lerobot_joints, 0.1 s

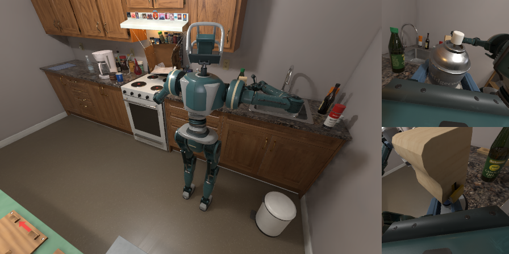R joints 66 84 -69 128 -62 32 -36, 417 -179 1162, 42 78 -46, 88 -47 0, 21. L joints 14 45 1 114 -50 69 -57, 397 170 1216, 10 -100 2, -100 -10 -1, 66. Torso joints 503. Base. Camera -891 -366 1698, 72 35 -59, 45 -89 1
{"right_j1.pos": 66.1, "right_j2.pos": 83.9, "right_j3.pos": -69.2, "right_j4.pos": 128.0, "right_j5.pos": -62.1, "right_j6.pos": 32.0, "right_j7.pos": -36.4, "right_grip.pos": 19, "left_j1.pos": 14.1, "left_j2.pos": 44.7, "left_j3.pos": 0.7, "left_j4.pos": 114.2, "left_j5.pos": -50.1, "left_j6.pos": 68.6, "left_j7.pos": -57.4, "left_grip.pos": 60, "t1.pos": 503.0, "forward.pos": 0.0, "left.pos": 0.0, "turn_left.pos": 0.0}

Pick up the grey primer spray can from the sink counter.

{"right_j1.pos": 65.9, "right_j2.pos": 84.2, "right_j3.pos": -69.1, "right_j4.pos": 127.9, "right_j5.pos": -61.2, "right_j6.pos": 31.9, "right_j7.pos": -37.4, "right_grip.pos": 0, "left_j1.pos": 14.4, "left_j2.pos": 44.6, "left_j3.pos": 0.4, "left_j4.pos": 114.2, "left_j5.pos": -50.2, "left_j6.pos": 68.4, "left_j7.pos": -57.2, "left_grip.pos": 51, "t1.pos": 503.3, "forward.pos": -2.9, "left.pos": 3.4, "turn_left.pos": 0.7}
